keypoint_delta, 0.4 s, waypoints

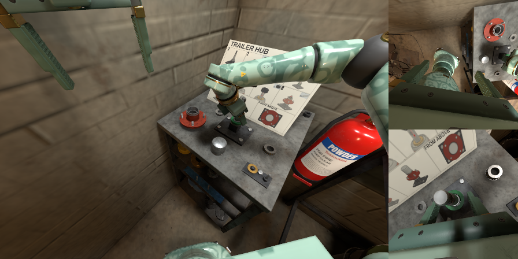R 173 344 389, 49 84 21, 39 0 -92, 65. L -134 88 208, 0 100 2, 89 -1 46, 110. Base. Camera 431, 0 73 68, 100 0 0

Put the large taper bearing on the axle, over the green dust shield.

R469461468501501499501500499 L500500500 B500500500
